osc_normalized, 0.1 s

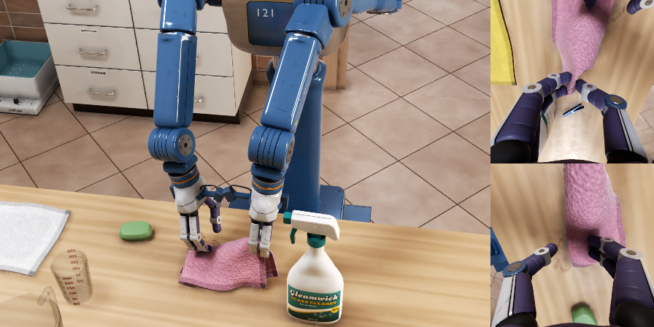R 633 -86 47, 11 27 -96, 97 -24 5, 46, tips 0 -32 146, 12 30 146, -12 33 146. L 681 36 93, 12 -9 -99, -99 0 -12, 6, tips 0 12 145, 12 -8 147, -12 -14 146. Camera 1586 227 1113, -73 -17 -66, -19 98 -5

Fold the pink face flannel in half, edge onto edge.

[0.007, -0.002, -0.003, -0.028, -0.010, 0.021, 0.29, 0.000, 0.000, 0.000, 0.000, 0.000, 0.000, 0.000, 0.000, 0.000, 0.000, 0.000, 0.000, 0.000, 0.000, 0.000, 1.00, 0.000, 0.000, 0.000, 0.000, 0.000, 0.000, 0.000, 0.000, 0.000]
